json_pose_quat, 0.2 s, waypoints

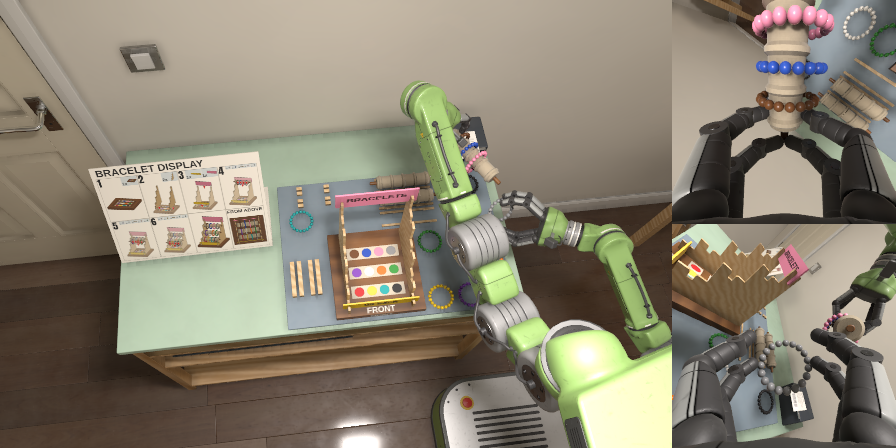R 498 135 229, 48 86 -16, 55 -16 82, 60, tips 19 -38 146, 18 38 147, -18 40 147, -18 -40 147. L 698 244 311, 24 -44 -87, -43 75 -50, 29, tips 18 23 145, 18 -22 146, -18 -7 140, -18 9 142. Base. Camera -45 622 1474, 41 -6 -91, -12 -99 1
{"right": {"position": [0.498, 0.135, 0.229], "rotation": [0.027, -0.401, -0.649, -0.646], "gripper": 0.060, "thumb": [0.019, -0.038, 0.146], "index": [0.018, 0.038, 0.147], "middle": [-0.018, 0.040, 0.147], "ring": [-0.018, -0.040, 0.147]}, "left": {"position": [0.698, 0.244, 0.311], "rotation": [0.063, -0.250, 0.933, -0.252], "gripper": 0.029, "thumb": [0.018, 0.023, 0.145], "index": [0.018, -0.022, 0.146], "middle": [-0.018, -0.007, 0.140], "ring": [-0.018, 0.009, 0.142]}, "base": [0.000, 0.000, 0.000]}

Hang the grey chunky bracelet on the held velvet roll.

{"right": {"position": [0.489, 0.131, 0.265], "rotation": [-0.003, -0.259, -0.686, -0.680], "gripper": 0.061, "middle": [-0.018, 0.030, 0.146], "ring": [-0.018, -0.028, 0.145]}, "left": {"rotation": [0.062, -0.250, 0.933, -0.252], "gripper": 0.015, "thumb": [0.018, -0.002, 0.134], "index": [0.019, 0.013, 0.129], "middle": [-0.017, 0.016, 0.123], "ring": [-0.017, -0.004, 0.137]}}
